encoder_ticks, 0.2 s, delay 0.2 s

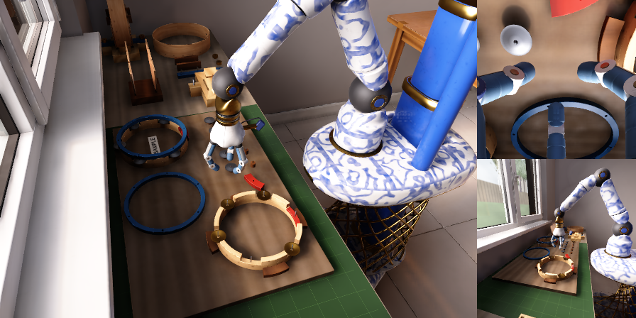R joints 5 22 6 114 -3 44 -58, 470 3 95, 1 0 -100, 48 88 1, 46, tips 0 -31 146, 27 15 146, -27 15 147. Torso joints 443. Base. Camera 667 697 758, -23 -71 -67, -95 30 1
2106,2293,2121,3350,2013,2546,1387,46,0,-31,146,27,15,146,-27,15,147,443,0,0,2048

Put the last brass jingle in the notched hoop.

2242,2268,2095,3390,2026,2532,1219,46,0,-31,146,27,16,146,-27,15,147,443,0,0,2048
